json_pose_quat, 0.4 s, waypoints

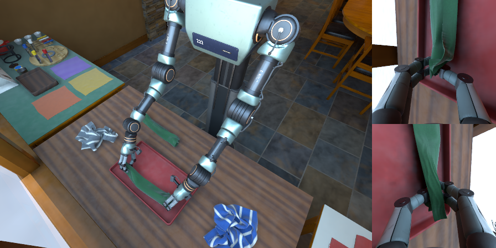R 662 -133 819, 60 27 -75, 78 -1 63, 0, tips 0 -8 144, 12 9 146, -12 9 146. L 664 158 820, 60 -28 -75, -78 1 -63, 0, tips 0 7 144, 12 -9 146, -12 -9 146. Base. Camera 802 367 1724, -49 -38 -78, -61 79 0
{"right": {"position": [0.662, -0.133, 0.819], "rotation": [0.141, 0.630, 0.691, 0.325], "gripper": 0.000, "thumb": [0.000, -0.008, 0.144], "index": [0.012, 0.009, 0.146], "middle": [-0.012, 0.009, 0.146]}, "left": {"position": [0.664, 0.158, 0.820], "rotation": [0.139, -0.625, 0.695, -0.326], "gripper": 0.000, "thumb": [0.000, 0.007, 0.144], "index": [0.012, -0.009, 0.146], "middle": [-0.012, -0.009, 0.146]}, "base": [0.000, 0.000, 0.000]}

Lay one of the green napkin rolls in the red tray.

{"right": {"position": [0.658, -0.132, 0.819], "rotation": [0.137, 0.632, 0.691, 0.322], "gripper": 0.001, "thumb": [0.000, -0.001, 0.142], "index": [0.012, 0.003, 0.144], "middle": [-0.012, 0.003, 0.144]}, "left": {"position": [0.661, 0.158, 0.819], "rotation": [0.135, -0.627, 0.696, -0.323], "thumb": [0.000, 0.000, 0.141], "index": [0.012, -0.002, 0.143], "middle": [-0.012, -0.002, 0.143]}}
